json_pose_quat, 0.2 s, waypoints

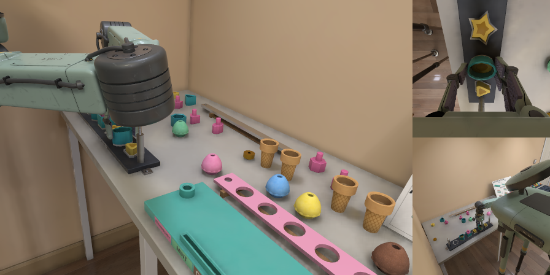R 511 43 53, -1 0 -100, 100 0 -1, 54. Base. Camera 264 -677 370, 55 73 -41, 82 -58 6
{"arm": {"position": [0.511, 0.043, 0.053], "rotation": [0.003, -0.707, -0.708, 0.000], "gripper": 0.054}, "base": [0.000, 0.000, 0.000]}

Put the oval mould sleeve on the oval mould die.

{"arm": {"position": [0.511, 0.043, 0.052], "rotation": [0.001, -0.707, -0.708, 0.001], "gripper": 0.045}}
